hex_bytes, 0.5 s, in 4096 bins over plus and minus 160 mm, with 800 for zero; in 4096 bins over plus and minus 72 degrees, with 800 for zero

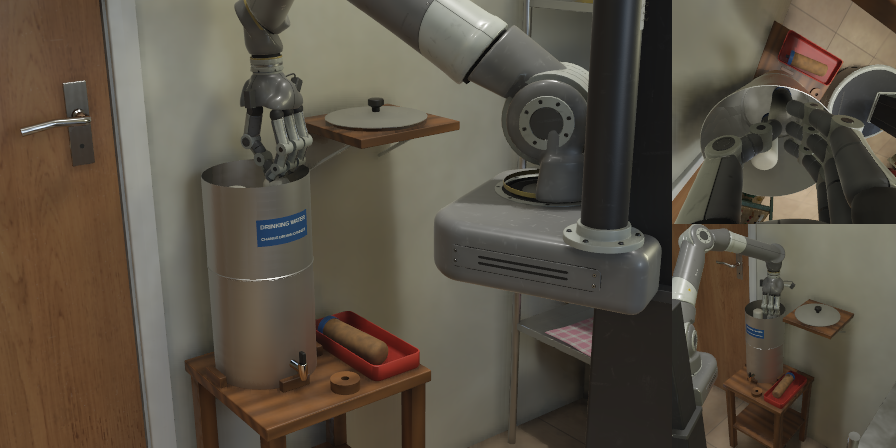R -126 455 1696, 3 100 -2, 83 -4 -55, 4, tips 0 -15 175, 30 11 178, 0 12 177, -30 11 178. Base. Camera 1356, -1 32 95, 100 3 0

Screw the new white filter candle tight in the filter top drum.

80A7FF7A580A83136CF658007CE81780081B7FF80080080080081B80C8028007FE
